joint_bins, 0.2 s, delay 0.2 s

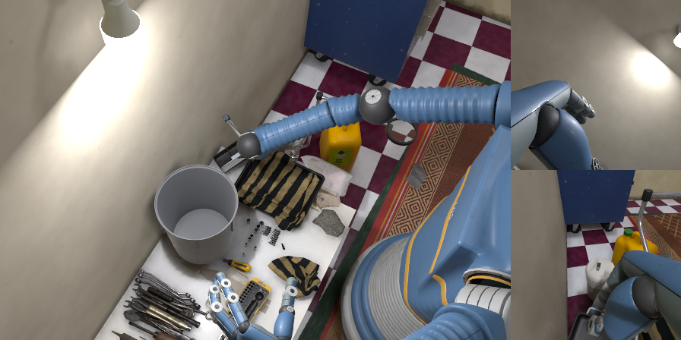R joints 67 -2 76 31 59 80 -7, 829 -185 44, 45 0 -89, -45 -87 -22, 0, tips 27 62 197, 30 88 199, 11 72 101, -18 68 90. L joints 138 47 -32 133 -76 89 58, 505 392 490, 53 -83 -17, -84 -48 -27, 154, tips 26 17 196, 37 -167 199, 7 -168 200, -22 -169 194. Torso joints 18. Camera 341 766 1829, 20 -43 -88, -89 -45 2

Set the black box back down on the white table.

133 146 130 160 124 120 128 0 128 128 128 128 128 128 128 128 128 128 128 128 128 128 128 128 128 128 128 255 128 128 128 128 128 128 128 128 128 128 128 128 128
